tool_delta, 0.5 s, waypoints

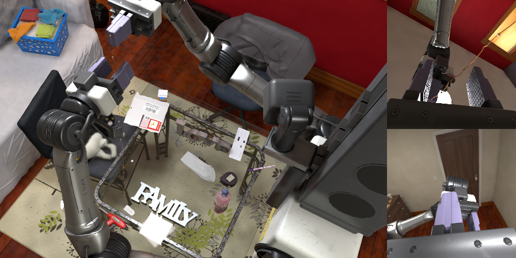R -125 521 514, -47 0 -88, -88 0 47, 0. L -133 607 499, 47 0 89, -83 34 44, 54. Base. Camera 2482, 5 86 51, 100 -6 0

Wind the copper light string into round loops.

R500500500500500500501 L500499532500500500500 B500500500
